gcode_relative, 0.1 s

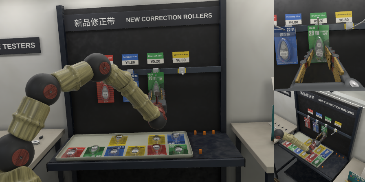R 794 -405 248, 96 8 28, 9 -100 0, 48. Base. Camera -862 -551 566, 97 15 -18, 14 -99 -5

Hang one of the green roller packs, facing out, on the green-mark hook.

G91 G1 X0.0 Y0.0 Z0.0 A0.0 B0.0 C0.0 S61.9
